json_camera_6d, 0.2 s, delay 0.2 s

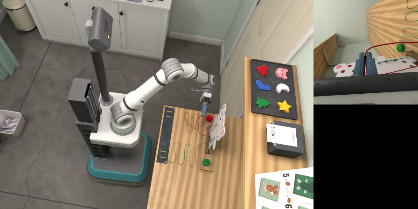R 276 59 1520, -19 93 -31, -4 31 95, 4. Base. Camera 1615, 7 -46 -89
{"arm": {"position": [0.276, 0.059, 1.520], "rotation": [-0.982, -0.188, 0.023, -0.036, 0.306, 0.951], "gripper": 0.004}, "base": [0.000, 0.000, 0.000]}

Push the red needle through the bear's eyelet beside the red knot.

{"arm": {"position": [0.278, 0.068, 1.535], "rotation": [-0.982, -0.187, 0.024, -0.035, 0.302, 0.953], "gripper": 0.000}, "base": [0.000, 0.000, 0.001]}
